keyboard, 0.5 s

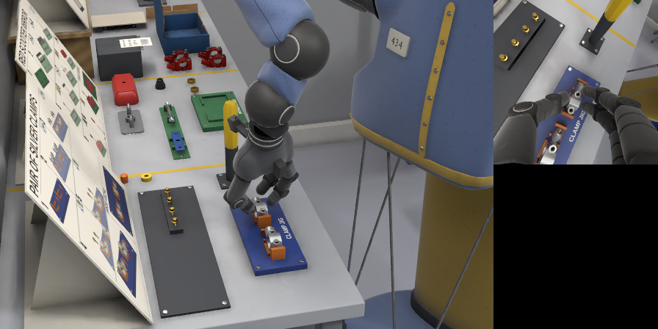R 7 757 1226, -7 91 42, 80 -20 57, 20, tips 0 -22 177, 15 21 178, -15 21 178. Base. Camera 813, -1 49 87, 100 2 0

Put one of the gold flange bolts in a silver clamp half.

> a10 r22 s1 k6 e6 j1 x1
